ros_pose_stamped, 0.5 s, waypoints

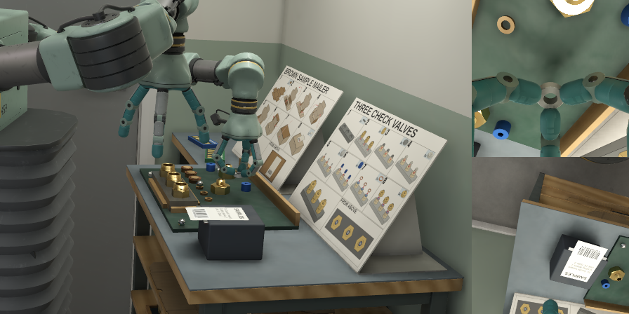R 403 -135 256, 0 0 -100, 0 100 0, 142, tips 0 -82 147, 71 41 147, -71 41 147. L 553 303 77, 1 0 -100, 27 96 0, 18, tips 0 17 132, 15 -8 132, -14 -8 133. Base. Camera 502 -1452 572, 2 97 -25, 100 0 7
right_pose: {position: {x: 0.4030, y: -0.1352, z: 0.2564}, orientation: {x: -0.001, y: -1.000, z: 0.000, w: 0.002}}
right_gripper: {position: 0.1421}
right_thumb: {thumb_x: 0.0000, thumb_y: -0.0818, thumb_z: 0.1467}
right_index: {index_x: 0.0707, index_y: 0.0408, index_z: 0.1467}
right_middle: {middle_x: -0.0707, middle_y: 0.0408, middle_z: 0.1467}
left_pose: {position: {x: 0.5527, y: 0.3028, z: 0.0773}, orientation: {x: 0.137, y: 0.991, z: 0.000, w: 0.003}}
left_gripper: {position: 0.0182}
left_thumb: {thumb_x: 0.0000, thumb_y: 0.0174, thumb_z: 0.1323}
left_index: {index_x: 0.0151, index_y: -0.0083, index_z: 0.1321}
left_middle: {middle_x: -0.0144, middle_y: -0.0083, middle_z: 0.1328}
base: {forward: 0.0000, left: 0.0000, turn_left: 0.000}

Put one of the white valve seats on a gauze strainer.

right_pose: {position: {x: 0.4031, y: -0.1349, z: 0.2564}, orientation: {x: -0.002, y: -1.000, z: 0.000, w: 0.001}}
left_pose: {position: {x: 0.4166, y: 0.3855, z: 0.1047}, orientation: {x: 0.137, y: 0.991, z: -0.001, w: 0.000}}
left_gripper: {position: 0.0033}
left_thumb: {thumb_x: 0.0000, thumb_y: 0.0145, thumb_z: 0.1304}
left_index: {index_x: 0.0120, index_y: -0.0071, index_z: 0.1306}
left_middle: {middle_x: -0.0101, middle_y: -0.0058, middle_z: 0.1304}
base: {forward: -0.0002, left: -0.0001, turn_left: 0.000}
